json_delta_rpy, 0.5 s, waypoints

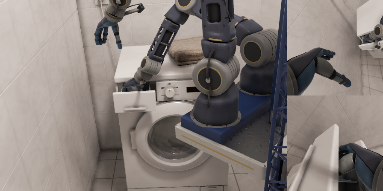R 777 10 761, 9 -6 -99, 94 34 7, 40, tips 13 14 104, 18 66 105, 3 66 105, -10 66 102. L 599 222 1124, 0 0 -100, -100 0 0, 81, tips 13 10 103, 18 -89 104, 3 -89 105, -11 -90 102. Camera -357 924 1500, 67 -59 -45, -68 -73 -7

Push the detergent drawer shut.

{"right": {"position": {"x": -5.7, "y": 5.4, "z": 46.0}, "thumb": {"thumb_x": 0.2, "thumb_y": -0.3, "thumb_z": -0.1}, "index": {"index_x": 0.0, "index_y": 0.7, "index_z": 0.0}, "middle": {"middle_x": 0.0, "middle_y": 0.7, "middle_z": 0.1}, "ring": {"ring_x": 0.0, "ring_y": 0.3, "ring_z": 0.0}}, "left": {"position": {"x": 0.0, "y": -0.1, "z": 0.0}, "rotation": {"roll": 0.0, "pitch": -0.1, "yaw": 0.0}}}
